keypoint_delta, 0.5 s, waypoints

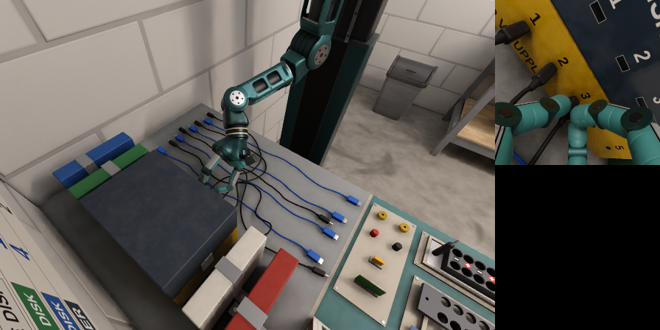R -96 490 327, -56 42 -71, -81 -45 37, 6, tips 0 -16 152, 2 1 145, -14 8 152. Base. Camera 542, 2 77 64, 100 -3 0

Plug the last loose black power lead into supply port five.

R529480532537512487510499487t500497501i514508507m496502501 B500500500
